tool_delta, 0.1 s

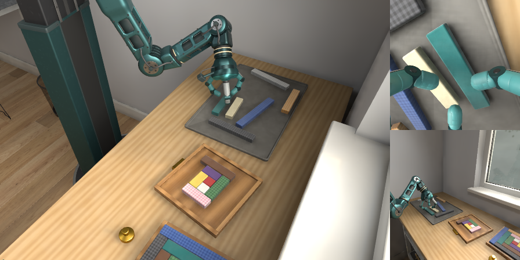R 114 673 844, 13 99 -8, -2 8 100, 44, tips 0 -30 137, 26 15 136, -26 15 136. Base. Camera 1473, 0 70 71, 100 0 0

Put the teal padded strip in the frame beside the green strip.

R502502504499501500500t500500500i500500500m500500500 B500500500
